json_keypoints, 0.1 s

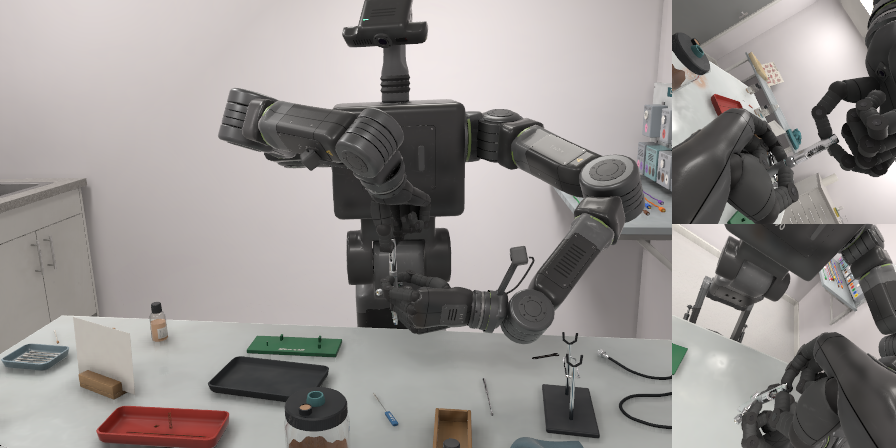R 443 -29 223, -8 4 -100, -92 39 9, 0, tips 17 35 106, 19 56 108, 6 44 70, -10 40 62, -21 40 56. L 437 -39 176, -65 -73 21, -75 67 2, 0, tips 18 -36 106, 19 -55 108, 7 -45 62, -11 -43 55, -23 -42 51. Base. Camera 1377 -72 502, -97 -5 -24, -4 100 -4
{"right": {"points": [452.8, -33.5, 342.8, 452.5, -32.5, 222.4, 433.9, -24.5, 224.2], "thumb": [17.5, 34.7, 106.1], "index": [18.5, 56.3, 107.6], "middle": [6.4, 44.0, 70.2], "ring": [-9.6, 40.3, 62.2], "little": [-20.7, 39.6, 56.1]}, "left": {"points": [514.6, 48.4, 150.5, 429.5, -32.8, 176.4, 444.4, -46.1, 175.9], "thumb": [17.9, -35.7, 105.9], "index": [18.8, -55.3, 107.7], "middle": [6.6, -45.4, 62.4], "ring": [-10.6, -43.3, 55.3], "little": [-22.5, -42.4, 50.9]}, "base": [0.0, 0.0, 0.000]}

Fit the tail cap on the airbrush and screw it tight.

{"right": {"points": [452.9, -36.5, 342.6, 451.3, -35.7, 222.2, 436.5, -22.4, 224.2], "thumb": [18.4, 42.8, 102.0], "index": [20.1, 47.9, 103.2], "middle": [6.4, 43.9, 67.2], "ring": [-9.6, 40.3, 59.5], "little": [-20.3, 39.3, 54.0]}, "left": {"points": [514.4, 48.0, 151.0, 429.2, -33.2, 176.8, 444.1, -46.5, 176.3], "thumb": [19.7, -54.7, 94.8], "index": [23.8, -34.3, 89.8], "middle": [6.6, -45.4, 61.9], "ring": [-10.8, -43.5, 54.9], "little": [-21.6, -42.1, 50.2]}}
